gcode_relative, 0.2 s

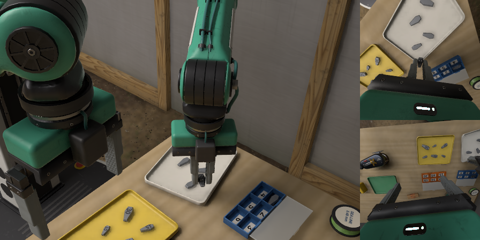R 643 -329 239, 0 0 -100, 0 100 0, 110. L 657 -67 59, 0 0 -100, 80 60 0, 15. Camera 923 -524 588, -46 66 -60, 82 57 0

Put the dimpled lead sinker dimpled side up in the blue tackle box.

T1 G91 G1 X0.0 Y-0.1 Z0.0
T2 G91 G1 X28.7 Y-3.5 Z1.7 A0.0 B0.3 C-14.8 S11.0
